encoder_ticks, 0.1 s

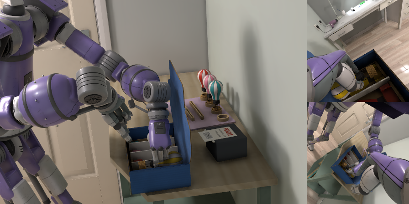R joints 71 54 -34 76 -74 95 74, 508 -301 270, 38 17 -91, -41 91 0, 18, tips 15 24 125, 15 70 126, 6 43 74, -10 40 66. L joints 70 -2 -57 53 58 -66 -24, 517 -112 71, -14 9 -99, -39 91 14, 11, tips 15 -29 124, 15 -65 125, 6 -45 63, -10 -42 56. Torso joints 498. Base. Camera 928 -1326 815, -29 88 -39, 96 28 -9
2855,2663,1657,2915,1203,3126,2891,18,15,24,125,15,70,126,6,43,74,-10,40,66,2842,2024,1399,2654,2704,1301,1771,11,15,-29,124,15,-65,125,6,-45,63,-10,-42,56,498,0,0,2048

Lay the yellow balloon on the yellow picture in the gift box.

2856,2664,1657,2915,1204,3126,2891,17,15,24,125,15,70,126,6,43,74,-10,40,66,2851,2022,1371,2630,2722,1320,1769,0,17,-43,120,17,-52,121,6,-44,63,-10,-42,57,498,0,0,2048
